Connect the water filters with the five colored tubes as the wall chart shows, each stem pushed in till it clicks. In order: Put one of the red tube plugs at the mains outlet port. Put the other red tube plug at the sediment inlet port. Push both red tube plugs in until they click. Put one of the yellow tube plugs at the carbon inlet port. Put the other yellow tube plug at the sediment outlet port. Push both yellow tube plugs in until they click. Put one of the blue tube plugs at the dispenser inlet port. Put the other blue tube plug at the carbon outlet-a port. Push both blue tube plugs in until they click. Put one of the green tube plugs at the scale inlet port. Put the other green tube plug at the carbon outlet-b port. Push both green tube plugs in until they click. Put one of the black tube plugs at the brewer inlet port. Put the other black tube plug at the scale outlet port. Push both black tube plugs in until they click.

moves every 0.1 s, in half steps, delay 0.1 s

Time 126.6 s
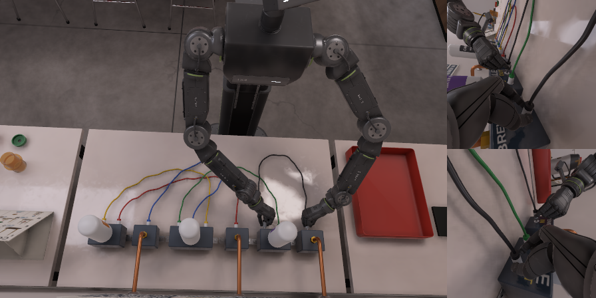C567 R563837308499579438600500499005t512526605i514550605m506538553r492536547l482535543e491762374 L608837308500581442600500500005t513474605i514451606m505462553r491464547l482465543e644744379

R499498501t501513496i501489496 L499498501t500487496i501512496
Rt502521492i502481492m500499501r500500501 L499498499t501479492i503520492m500500501r500500501l500500501
R499498499t503526488i504476488 Lt503473488i505525487
R499500499i502475488r499500500 L499498496i505526487m500500499
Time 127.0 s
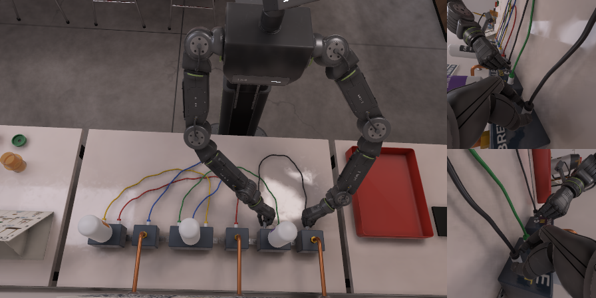C567 R563837308499579438600500499004t513527604i518549605m506537553r492536548l482535543e491762374 L608837308500581442600500500004t513473604i514451606m505462554r491464548l481465543e644744379

R498500493t503526489m500500499r500500499 L500500492t503473488i505527486m500500499r500500499l500500499
R498500487i503475488 L500500486
R498498482 L498498482
R495498479 L498498479
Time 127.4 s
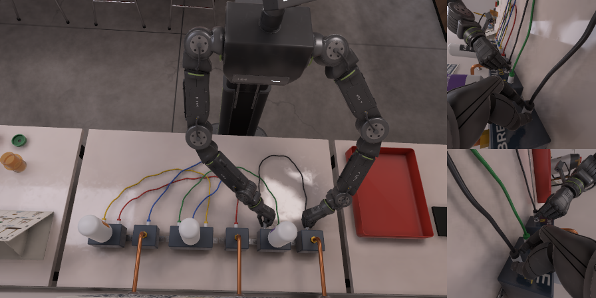C567 R563837307499579438600500499004t513528604i514550605m506537553r492536547l482535543e494760372 L608837306499581442600500500003t513473604i513451606m505462553r491464547l481465543e642745378

R497498483 L500500483
L498498487
hold
hold
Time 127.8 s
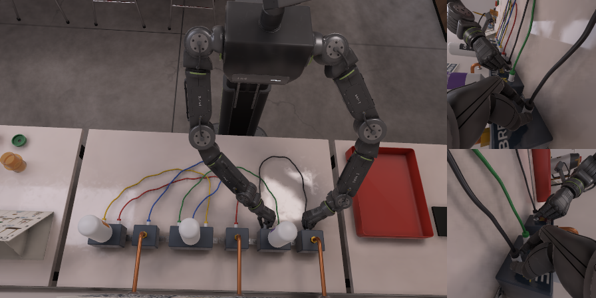C567 R564837306499579438600500499004t515527604i513549605m506537552r492536547l482535543e495759370 L608836305499581442600500500003t514473604i514451606m505462553r491464547l481465542e641745377

hold
R496500496t500520493i503481492 L501500496t500479492i503521491
R494500500500502500500t500507498i501493498 L500500500t500493498i501507498
R496500504t500499500i499500500 L500500503t500501500i499500500
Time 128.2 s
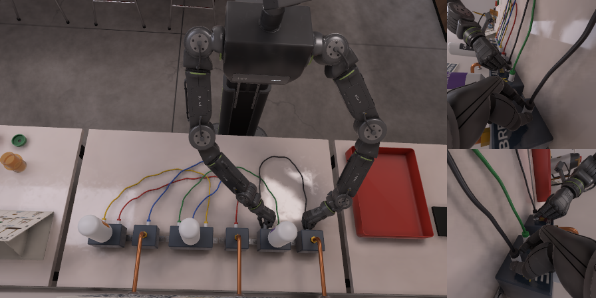C567 R564837305499579438600500499004t515527605i517550606m506537552r492536547l482535543e495759371 L608837305500581442600500500004t514473604i515450606m505462553r491464547l481465542e641745377

R496500510t500499500i497501500 L499500507500500500500t500501500i498499500
R496502518500500500500t500498500i499502500 L499500516t500502500i499499500
R498500528i499502499 L498500528t500502500i500498500
R499500541t500496499i499503499 L498500540t500505500i500494499m500500501r500501501l500500501
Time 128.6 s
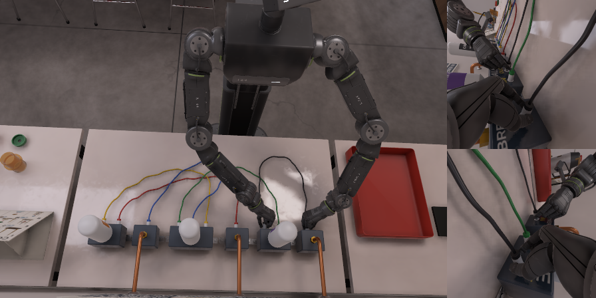C567 R563838308499579439600500498008t514524605i514552606m506537552r492536547l482535543e492762373 L608837307500581442600500500008t514476604i513448606m505462553r491464547l481465542e643745378

R501498545t500497500 L498498545m500499503
R500500534t499498500i499503500m500499504r500500502l500499502 L498498534t499502500i499497499m500500504r500502505l500501503
R499500518t499500500m500500505r500500503l500499504 Lt499499500m500501507r500501504l501502505
Rm500500506r500497504 Lt499498500
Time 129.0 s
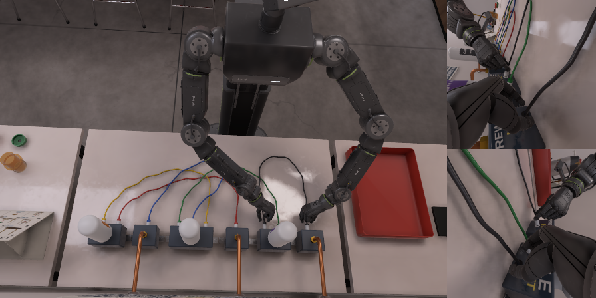C567 R563838314499579439600500498012t514522604i512556605m506537556r492536549l482534545e489766378 L608837313500581442600500500013t513479605i513443605m505463557r492466551l481466546e647744382

Rt499501500m500500504r500498505 Lm500500502r500500502l501500502
Rm499501503r500500503l500500501 Lm500500502l500500501
Rt499502500i500498500m499500504r500500504l500499503 Lt500497500i500502500m500500502r500500504l500500502
Rt499504500i500496500 Lt500495500i501504500
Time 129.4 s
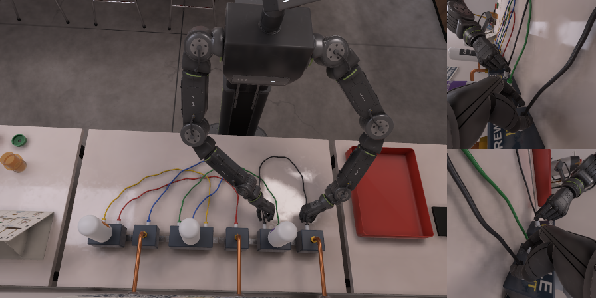C567 R564838314499579439600500498011t513523604i512556605m505537560r492534554l482533548e489766378 L608837313500581442600500500011t513477605i512444605m506463561r492466553l482467549e647744382

R499498501t500504500 Li501505500r500500502
Rt500504500i500496500 Lt500495500i501505500
Rt500504500i500496500 Lt500496500i500504500
Rt500504500i501496500 Lt500497499i500503499
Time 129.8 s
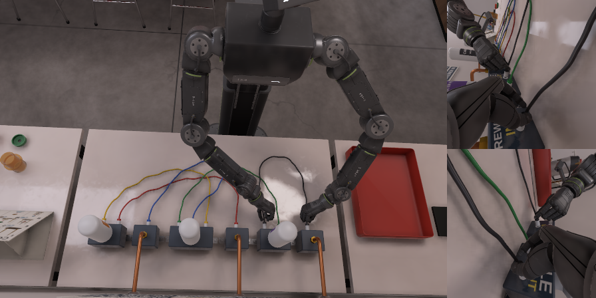C567 R564838313499579439600500498004t513528604i513551605m505537562r492534556l482533550e489766378 L608837313500581442600500500002t513471605i514450605m506463562r492466555l482467550e647744382

Rt500503499i500497499 Lt501486495i502514495m500500499r500500498l501500499
Rt501514495i502486495m500500498r500500498l501500499 L499498501t500497499i500503499m500501500r500501500l501500500
Rt500502499i500497499m501500500r499500500l501500500 Lt501486495i502512495m500500499r500500499l501500499
Rt501514495i502488495m500500498r500500499l500501499 Lt503474487i505523487m500500497r500500498l500500498
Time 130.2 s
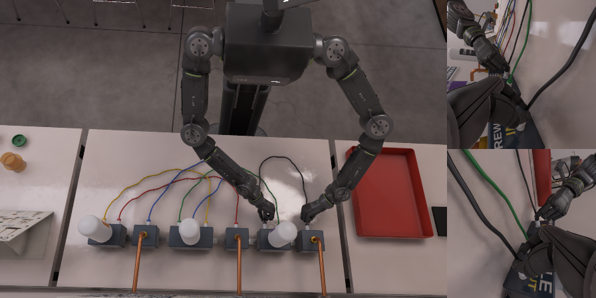C567 R564838313499579439600500498000t513531604i514546604m505537562r491534555l482533549e489766378 L608837313500581442600500500000t513468604i514453604m506463561r492466554l482467548e647744382

Rt503526487i505477487m500500497r500500497l500500498 Lt504469483i506528483m500500497
Rt504531483i506472482r500500497 Lt504471484i506526484m500500497r500500498l500500498
Rt504529484i506473484m500500497l501501498 Lt504472485i506525485m500500497r500500498l501500498
R499498501t504528485i506474485m500500497r500500498l501501498 Lt503474487i505524487r500500498
Rt503526487i505475486r500500498 L497498500t503476489i504522489m500500497r500500498l500500498
Rt503524488i505477488m500500497r500500498l500500498 L499498499t503478490i504521490r500500498
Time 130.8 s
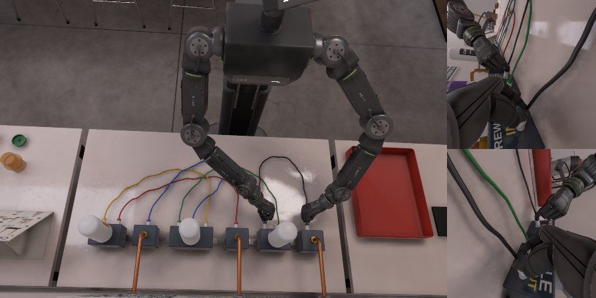C567 R563838313499579439600500498000t513532603i514546604m505537557r492534551l482534546e489766378 L608837313500581442600500500000t513468604i514453604m506463556r492466551l482467546e647744382

Rt503522490i504480490r500500498 L499498496t502480491i503519491m500500498r500500498l500500498
Rt502519492i503482492m500500498r500500498l500500498 L498498490t502482493i503517493m500500498r500499498l500499498
Rt502517494i503485494m500500498r500501498 L497498483t501484494i502514494
R499498499t501515495i502486495l500501499 L497498477t501486495i502512495m500499498r500499499
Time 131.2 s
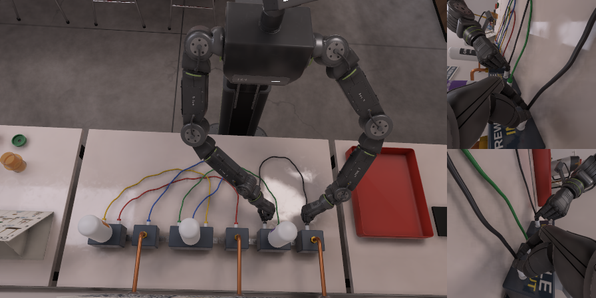C567 R564838313499579439600500498000t514531604i515546605m505537554r492534549l482534544e489765378 L608837312499582442600501500000t513469604i514454605m506463554r492466548l482466543e646744381

R499500496t501513495i501488495m500501498r500501499 L500498472t501487496i502510496l500499499
R498500490t500510497i501491497m500501499r500501499l500501499 L498498470t500488496r500499499
R497502483t500508498i501494498 L498498470t500486495i500512495
R497500477t500506499i501496499m500500501l500500501 L498498476
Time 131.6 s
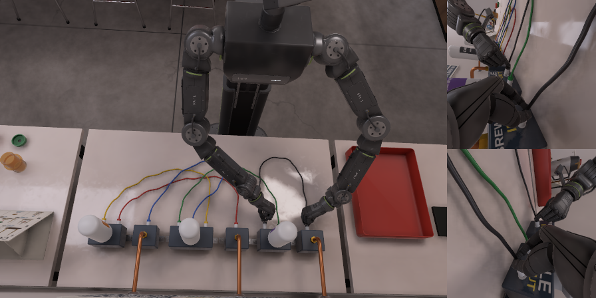C567 R564838313499579439600500499000t513531604i514546605m505538552r492535547l482535543e490764377 L608837310499582442600501500000t515468604i515453605m506462552r492465547l482465542e644745379

R497500472t500505499i500497499m500499502r500500501 Lt499484494i501514494r499499499
R497500469t500504499i500498499m500499503r500500503l501499502 Lt498483494i503515494
R497502469t499503499m500499504r500499503l501499502 L500500483t498483493
Rt498501500i499500500m500500504r500499504l501499503 L498502493
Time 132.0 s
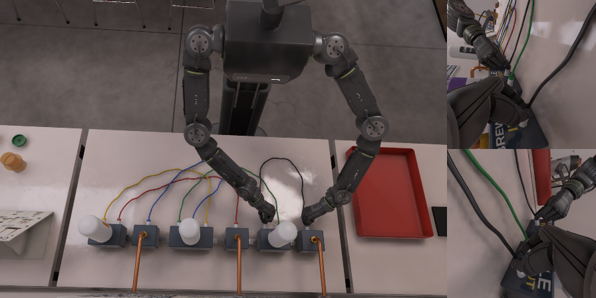C567 R564837310499579439600500499000t516531604i514546605m505537556r492535550l482534545e492762374 L608836309499581442600500500000t520468604i519454605m506462552r491464547l482465542e643745379

Rt497502500i499498500m500500504l500499503 L497504506t495485494i498514494
Rt497507498i500495499m500500502 L497504511t493492497i495506497
Rt497510497i501494498m500500499r500501499l500501499 L499504510
R494502494t497508498i500497499m500500497r500500498l500501498 Lt495493498i498506498
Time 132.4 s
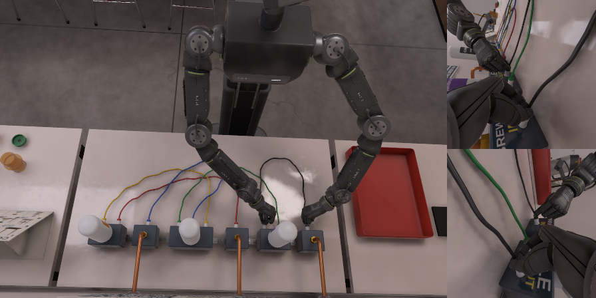C567 R564837310499579439600500499000t517529605i515544605m505537559r492534552l482533547e492762374 L608837311500581442600500500000t518468604i515453605m506462552r491464547l482465542e645745380

R493502504t496507498i499499499m500500498r500500498 Lt496495498i500505498m500500501r500500501l500500501
R493502510t496505499i499499500 Lt496496499i500504499m500501502r500500502l501501502
R494500509i500499500m500500501r500500501l500500501 Li500503499m500501503r500501502
R496500507t497502499i500501500m500500502 Lt497495499i501504499
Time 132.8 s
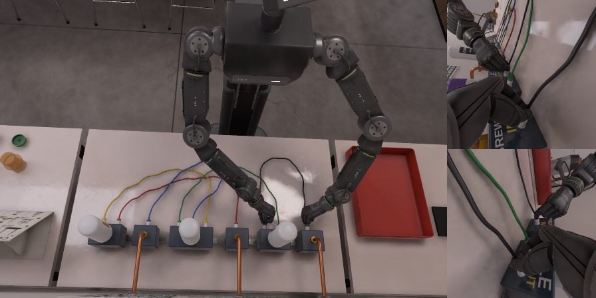C567 R564838311499579439600500499000t516530605i514546605m505537557r492534551l482534546e490764376 L608837311500581442600500500000t516468604i514453605m506463554r491464549l482466544e646744381

R497500506m500500503r500500502l500499502 Lt497494498i501506498
Ri500499500m500500503r500500502l501499502 Lt497493498
Rr500500502 Lt497494498m500500499
Rt500506499i501495499 Li501505498
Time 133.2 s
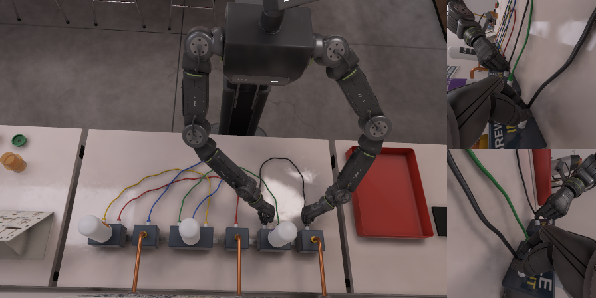C567 R563838311499579439600500499000t513530605i514547605m505537560r492534553l482533548e490764376 L608837311500581442600500500000t516468604i514453605m506463555r491465549l482466544e646744381

R497496503t500506499m500500499r499500500 L497498503t497495498
R499490507t499499500i500502500m500500499 L497492506t497501500i500498500m500500502r500500501l500500501
R500482511t499487500i499514500m500500501r500500501l500500501 L499482510t496514501i499486501r500502503l501502502
R500466520t499479500i499522500m500500503 L499466518t497522500i499478500m499500505r500501505l500501504
R499452533t500481500i499520500m500500502l500500501 L499452533t498520500i499481500m500500503
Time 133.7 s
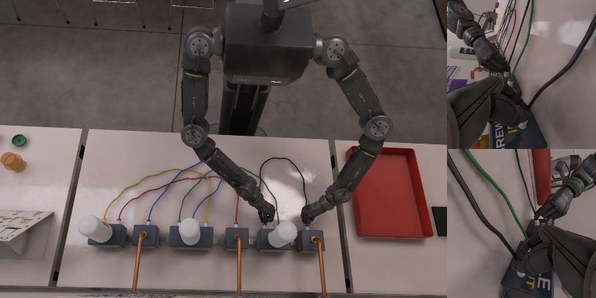C567 R564836312499579439600500498009t513524605i513554606m505537561r492534554l482533549e487765377 L608835312500581442600500500008t513475605i513445606m506463556r491466551l482467546e648742382

R498438559m500500501r500500501l500500501 L499436558m500500505r500499503l500500502
R500428583 L500426583r500500502l500500501
R498422605 L500422603l500500501
R499422613 L500422612l500500501
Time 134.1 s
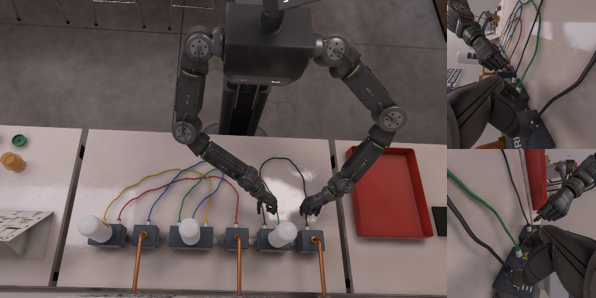C567 R564825323499579439600500499032t513509605i513570606m505537562r492534555l482533550e477769385 L608824322500581442600500500031t512491605i512431605m506463562r491466555l482467549e660732391

R499426613 L500426615l501500501
R500430609 L499430610
R500442592 L498442593
R499456572 L498456571
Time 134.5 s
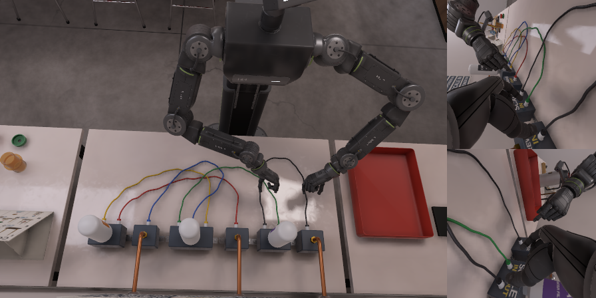C567 R564812343499579439600500499032t513509605i513570606m505537562r492534555l482533550e471772394 L608811342500581442600500500032t512491605i512431605m506463562r491466555l482467550e669722405

R498476542 L499474541
R499488518
hold
L497500503
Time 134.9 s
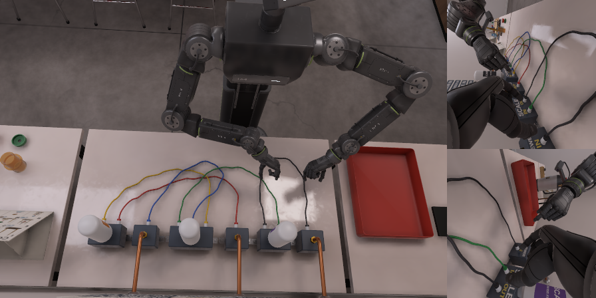C567 R564808349499579439600500498032t513509605i513570606m505537562r492534555l482533550e470773396 L608807349500581442600500500032t512491605i512431605m506463562r491466555l482467550e670719409

hold
hold
hold
hold
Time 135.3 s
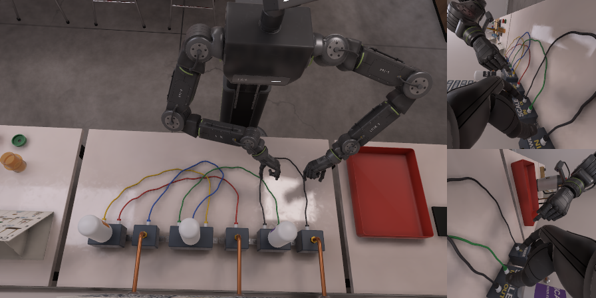C567 R564808349499579439600500498032t513509605i513570606m505537562r492534555l482533550e470773396 L608807349500581442600500500032t512491605i512431605m506463562r491466555l482467550e671719409

hold
hold
hold
hold
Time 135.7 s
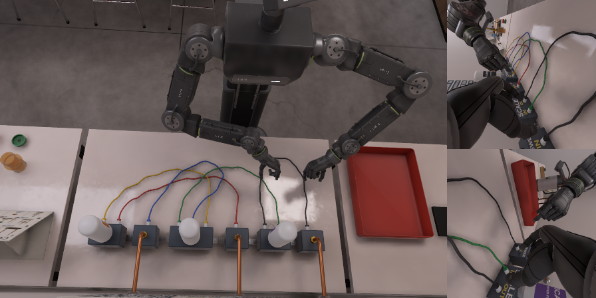C567 R564808349499579439600500498032t513509605i513570606m505537562r492534555l482533550e470773396 L608807349500581442600500500032t512491605i512431605m506463562r491466555l482467550e670719409

hold
hold
hold
hold
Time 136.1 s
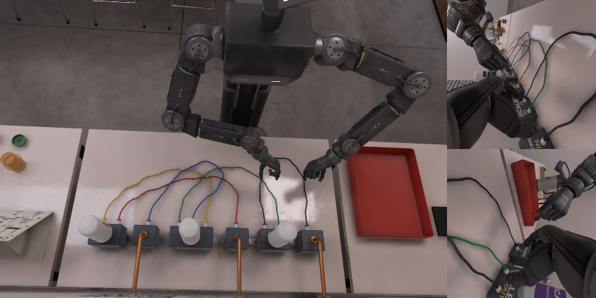C567 R564808349499579439600500498032t513509605i513570606m505537562r492534555l482533550e470773396 L608807349500581442600500500032t512491605i512431605m506463562r491466555l482467550e671719409

done
